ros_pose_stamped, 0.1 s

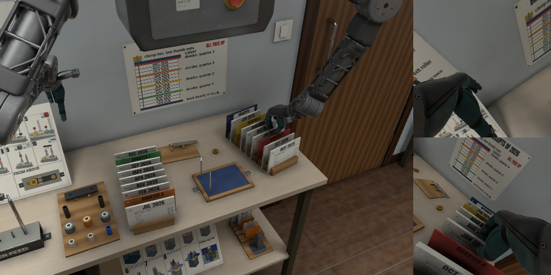R 125 -363 109, 14 1 -99, 97 18 14, 13, tips 15 33 124, 24 61 125, 6 61 125, -10 40 66. L 284 347 295, 0 0 -100, -100 0 0, 96, tips 15 12 123, 21 -106 124, 4 -106 125, -13 -107 122. Base. Camera -777 295 915, 73 -31 -61, -39 -92 0
right_pose: {position: {x: 0.1250, y: -0.3625, z: 0.1092}, orientation: {x: 0.637, y: 0.768, z: 0.049, w: 0.048}}
right_gripper: {position: 0.0126}
right_thumb: {thumb_x: 0.0151, thumb_y: 0.0330, thumb_z: 0.1241}
right_index: {index_x: 0.0236, index_y: 0.0607, index_z: 0.1250}
right_middle: {middle_x: 0.0059, middle_y: 0.0605, middle_z: 0.1247}
right_ring: {ring_x: -0.0101, ring_y: 0.0402, ring_z: 0.0660}
left_pose: {position: {x: 0.2838, y: 0.3475, z: 0.2952}, orientation: {x: -0.707, y: 0.707, z: 0.000, w: 0.000}}
left_gripper: {position: 0.0960}
left_thumb: {thumb_x: 0.0151, thumb_y: 0.0120, thumb_z: 0.1231}
left_index: {index_x: 0.0211, index_y: -0.1057, index_z: 0.1242}
left_middle: {middle_x: 0.0040, middle_y: -0.1062, middle_z: 0.1253}
left_ring: {ring_x: -0.0125, ring_y: -0.1069, ring_z: 0.1215}
base: {forward: 0.0000, left: 0.0000, turn_left: 0.000}

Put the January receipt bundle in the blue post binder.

right_pose: {position: {x: 0.1252, y: -0.3625, z: 0.1091}, orientation: {x: 0.637, y: 0.768, z: 0.049, w: 0.048}}
right_gripper: {position: 0.0048}
right_thumb: {thumb_x: 0.0151, thumb_y: 0.0370, thumb_z: 0.1241}
right_index: {index_x: 0.0236, index_y: 0.0567, index_z: 0.1250}
right_middle: {middle_x: 0.0060, middle_y: 0.0565, middle_z: 0.1247}
right_ring: {ring_x: -0.0100, ring_y: 0.0402, ring_z: 0.0661}
left_pose: {position: {x: 0.2836, y: 0.3474, z: 0.2954}, orientation: {x: -0.707, y: 0.707, z: 0.000, w: 0.000}}
base: {forward: 0.0000, left: 0.0001, turn_left: 0.000}
